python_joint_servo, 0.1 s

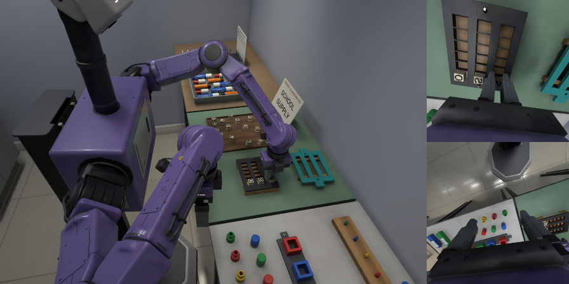R joints 146 67 63 142 86 111 -146, 298 -199 236, 0 0 -100, 0 100 0, 94. L joints 112 6 46 77 -35 -70 -12, 547 38 46, 0 0 -100, 99 12 0, 17. Torso joints 753. Base. Camera 307 -588 819, 3 73 -69, 100 -3 1
right.servo_j([2.544, 1.174, 1.102, 2.471, 1.506, 1.932, -2.554])
right.gripper.move(0.094)
left.servo_j([1.961, 0.108, 0.807, 1.347, -0.605, -1.218, -0.209])
left.gripper.move(0.017)
torso.move(0.753)
base.move(0.000, 0.000, 0.000)

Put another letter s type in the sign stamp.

right.servo_j([2.543, 1.173, 1.101, 2.469, 1.506, 1.931, -2.555])
left.servo_j([1.959, 0.107, 0.805, 1.344, -0.606, -1.217, -0.207])
left.gripper.move(0.011)
